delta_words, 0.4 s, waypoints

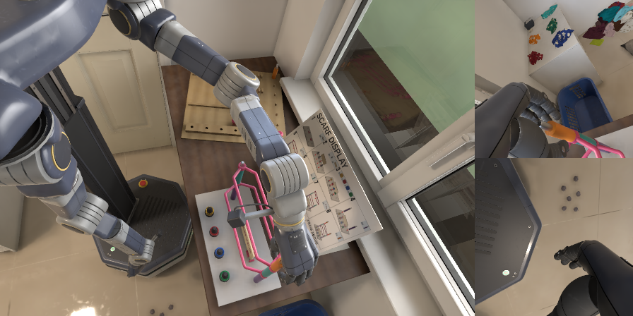R -311 1192 220, -76 58 29, 41 78 -48, 96, tips 15 -12 123, 21 106 124, 4 106 125, -13 107 122, -28 104 102. L 166 610 106, 1 100 -1, -43 1 90, 29, tips 15 -25 124, 21 -69 126, 4 -69 125, -13 -69 122, -28 -71 109. Base. Camera 1656, 10 85 52, 99 -12 0

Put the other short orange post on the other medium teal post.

R right 0 tipaway 0t500500500 L up 55 away 8 ccw 1 open 1t500500500i500500500m500500500r500500500l500500500
